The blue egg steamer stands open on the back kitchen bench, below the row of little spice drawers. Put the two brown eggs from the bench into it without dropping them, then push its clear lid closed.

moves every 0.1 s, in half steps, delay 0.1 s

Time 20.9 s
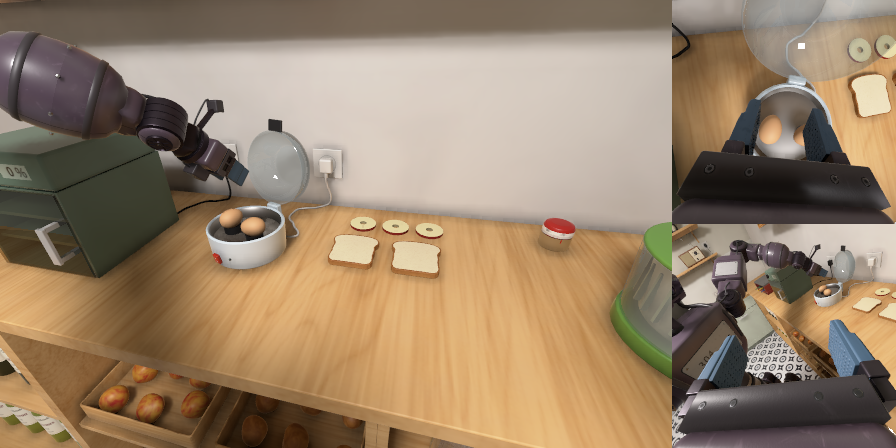C530 R541507253428507569569523569094e560568166 L446561413536573559585500448047e363489345

L549412538502472499460
L550412539502474499500
L553418547500474500500
L554428556500474500500
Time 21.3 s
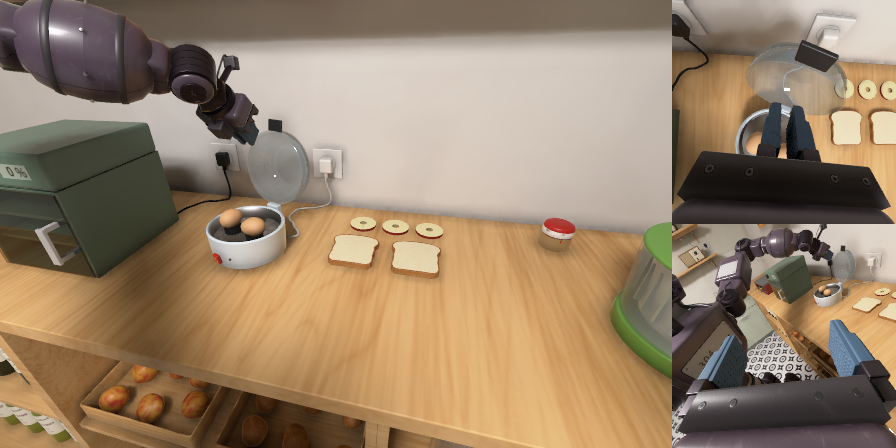C530 R541507253428507569569523569094e560568166 L456542421524572565594500465010e369491350

L555448569500482500500
L553468578
L544492574
L532512563503500501500
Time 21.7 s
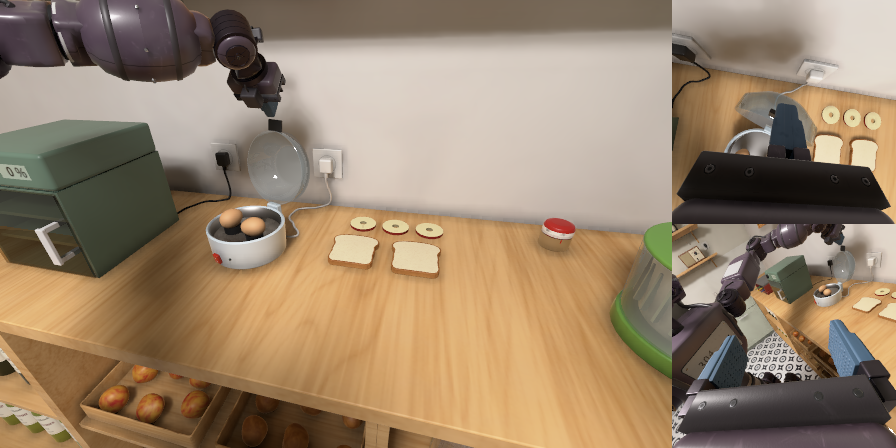C530 R541507253428507569569523569094e560568166 L468532435518573566597500475000e383497359

L519530549
L511540540
L506536529
L504528521
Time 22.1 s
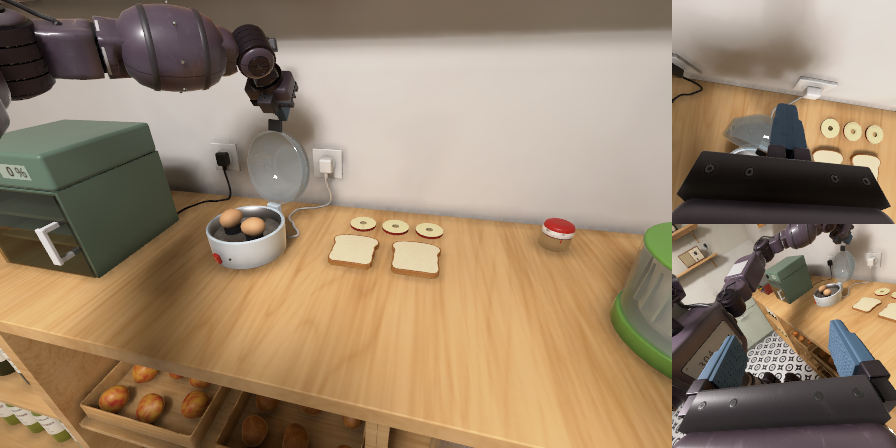C530 R541507253428507569569523569094e560567165 L472539446517572567597500475000e393502364

L502514511
hold
hold
L497496480
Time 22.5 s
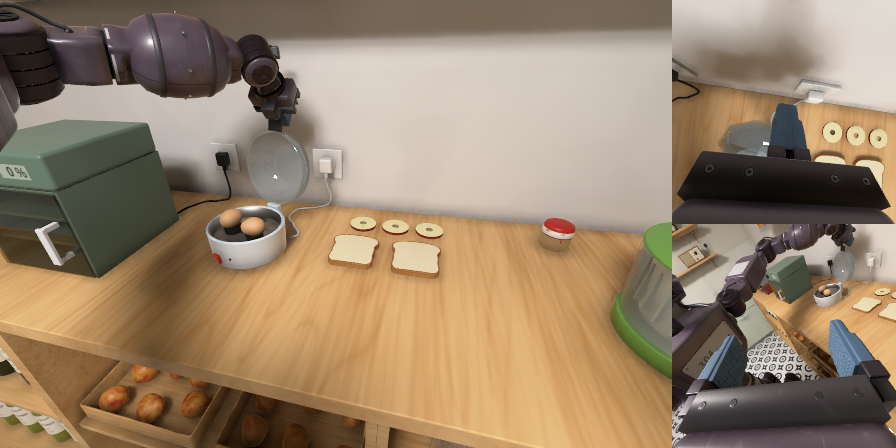C530 R541507253428507569569523569094e560567166 L472541447517572567597500475000e394503365

L492492460
L477486444502500499500
L464484435
L457490430
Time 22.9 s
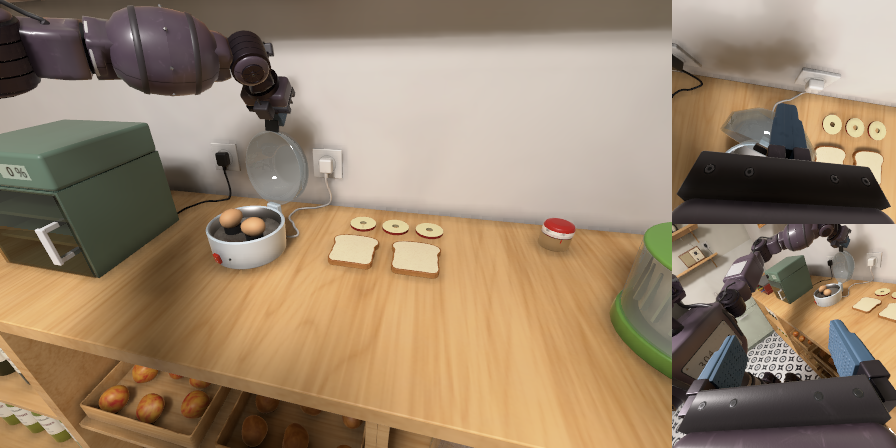C530 R541507253428507569569523569094e560567166 L468538437518571568597500475000e385499361

L455496427
L453502428
L454510430
L455518431
